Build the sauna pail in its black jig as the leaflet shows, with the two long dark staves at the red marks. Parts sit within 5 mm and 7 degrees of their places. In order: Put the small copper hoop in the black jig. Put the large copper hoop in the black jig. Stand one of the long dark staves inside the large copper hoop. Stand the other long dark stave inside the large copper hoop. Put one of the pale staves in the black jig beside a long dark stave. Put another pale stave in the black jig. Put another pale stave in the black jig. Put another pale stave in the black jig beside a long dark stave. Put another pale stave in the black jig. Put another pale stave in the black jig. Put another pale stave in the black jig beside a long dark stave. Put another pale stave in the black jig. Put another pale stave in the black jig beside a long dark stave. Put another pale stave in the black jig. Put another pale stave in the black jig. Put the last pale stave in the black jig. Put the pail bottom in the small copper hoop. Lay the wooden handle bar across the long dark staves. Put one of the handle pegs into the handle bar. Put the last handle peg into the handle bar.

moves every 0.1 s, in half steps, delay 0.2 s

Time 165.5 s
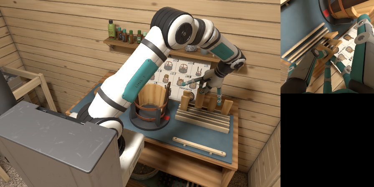C537 R581639450471590532538481591008t500490646i603466637m506512646r493512646l397467638e519539381

R436420524499520503500i493502504l507502504
R403458539497530502500
R386482546497534502500i494502503m488474480
R382494544498536504500i495502503r511477483l503501501
R382498536498538504500l503501501
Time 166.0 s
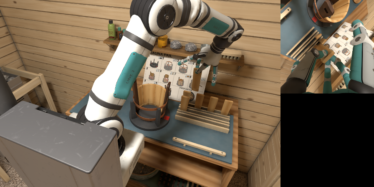C537 R569617455474590534550482585008t500490646i595469642m506512646r493512646l406469643e506529377

R380498526498538504500i497501501l503501501
R377498511498538504500
R377500494499538503500
R379500478499538503500m489473480
R381502470499538506500
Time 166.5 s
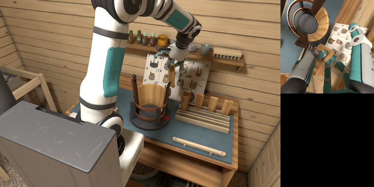C537 R533617465486591540579486560008t500490646i589471645m506512646r493512646l410471645e481518366

R380502465499536506500
R384502465499534506500
R395502467498532504500m489473480r510477483
R415502471498528504500
R440500480501520504500
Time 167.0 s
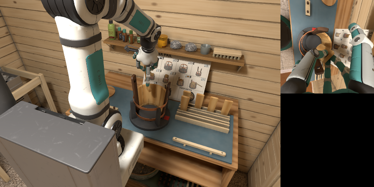C537 R503618458496591542594489532008t500490646i589471645m506511646r493512646l410471645e468515349

R465500487499512503500
R485500496
R497500499499500503500
Rm490473480r509476483
hold
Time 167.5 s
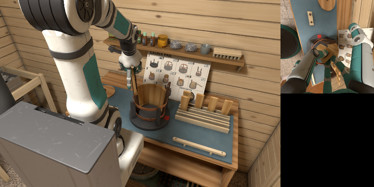C537 R489618454502591541598490517008t500490646i589471645m506511646r493512646l410471645e465516339

hold
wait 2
R505498497m491473481r508476484
hold
hold
R502500499
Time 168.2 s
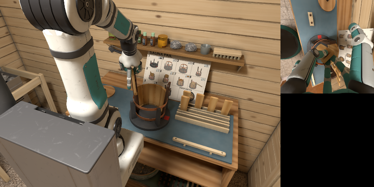C537 R489618454501591541598491517008t500490646i589471645m506511646r493511646l410471645e465516339

hold
hold
R502510499502502499500m492472481r507476484
R500526500502504499500
R498540501501504497500
R499550503502504496500
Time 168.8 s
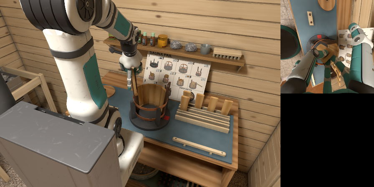C537 R489620454502591542598491516008t500490646i589471645m506511646r493511646l410471645e465516340

R501558502503504498500
R503562501502504499500
R503564501502504499500
R503566501
R503562501502502499500
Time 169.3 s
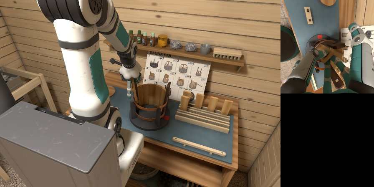C537 R489637455506590543599488512008t500490646i589471645m506511646r493511646l410471645e469515352

R503558501500504500500
R503548501m493472481r506476484
R503536501499504503500
R503528501501504504500
R503524501501504504500
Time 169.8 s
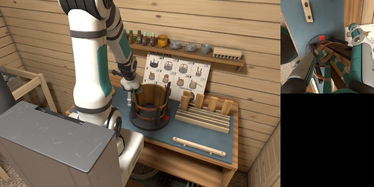C537 R490652455506591542599489509008t500490646i589471645m507511646r493511645l410471645e472517365

R503522501499504503500
R503518501
R503516501500504500500
R503512501502504499500m494472482r505477485
R501506502502502499500
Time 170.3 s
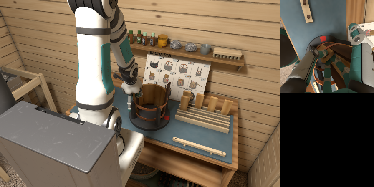C537 R490658456506591542599491505008t500490646i589471645m507511646r493511645l410471645e473518372

R502502499
hold
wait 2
Rt500516488i495502501m500491494r499496496l492497495
Rt500489499i488504504m505506500r495506500l486495491
Ri482506506r495506500l485495490
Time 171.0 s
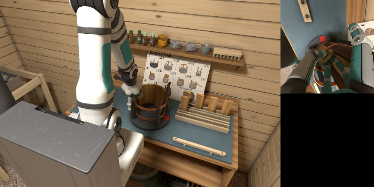C537 R490659457507590542599491504008t500490646i589471645m507511646r493511645l410471645e473519373

Rt500489499i482506505m505506500r495506500l486496490
Rt500487499i484505503m505506499r495506499l489497491
Rt500492501i489503501m505506501r495506501l493498494
Rt500496502i492503500r497504502
Ri493502499
